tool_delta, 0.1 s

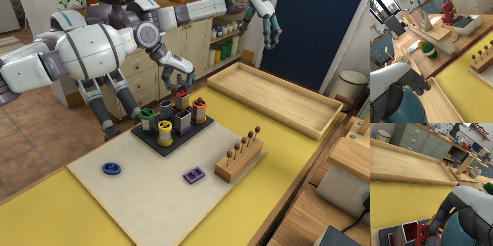R 5 511 798, 4 100 0, 100 -4 5, 1, tips 24 40 134, 27 67 136, 9 56 79. L 291 356 954, 0 100 0, -62 0 78, 119, tips 21 14 152, 30 -130 154, 6 -130 154. Camera 651, 3 64 76, 100 -4 0

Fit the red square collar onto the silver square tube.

R526513508500500500499t500507497i502493496m500499500 L500500500
